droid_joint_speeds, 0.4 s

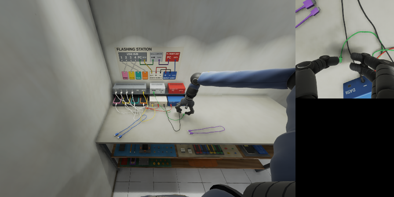R joints 99 60 -117 106 -67 -1 81, 703 -438 56, 4 4 -100, 59 80 5, 28, tips 0 -26 158, 15 24 160, -15 24 160. Torso joints 749. Base. Camera 140 -22 754, 75 -11 -65, -15 -99 -1

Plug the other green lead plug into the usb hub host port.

[0.00, 0.00, -0.06, -0.03, 0.03, 0.01, 0.00, 0.82, 0.000, 0.000, 0.000, 0.000, 0.000, 0.000, 0.000, 0.000, 0.000, 0.001, 0.000, 0.000, 0.000]
